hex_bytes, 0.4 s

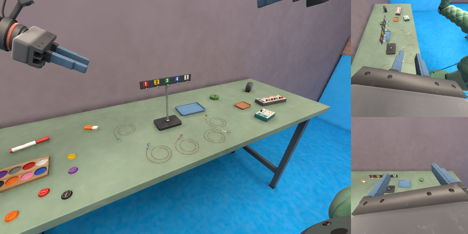R 280 -53 544, -39 21 90, 86 -26 44, 110. L -244 103 434, 80 51 32, 26 17 -95, 30. Camera 1322, 0 52 85, 100 0 0

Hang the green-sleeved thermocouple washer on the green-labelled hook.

8028017F17FD7FF80100082876ECAD5DD5FA803B9A
